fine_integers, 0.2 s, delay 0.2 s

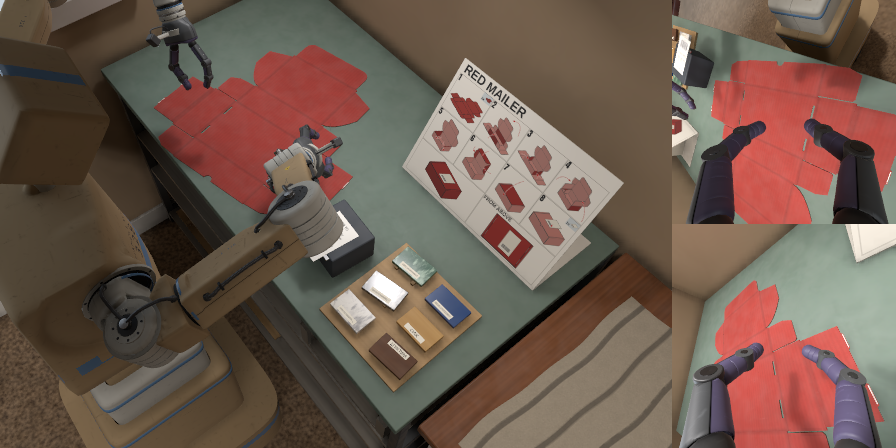R 566 -7 865, 64 43 -64, -5 -80 -60, 45, tips 0 -32 146, 0 29 147. L 433 299 911, -10 -54 -84, -44 78 -44, 45, tips 0 32 146, 0 -29 147. Base. Camera 37 -747 1985, 33 42 -84, 79 -61 0
56565,-695,86544,-23927,3466,-8367,4471,0,-3221,14609,0,2911,14678,43343,29942,91112,5956,-27502,7673,4465,0,3198,14625,0,-2926,14659,0,0,0

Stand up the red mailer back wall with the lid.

59646,3418,84064,-23146,-5091,-11585,4508,0,-3121,14609,0,3046,14694,47017,35008,87219,15828,-21287,7571,4569,0,3139,14600,0,-3037,14703,-3,0,2
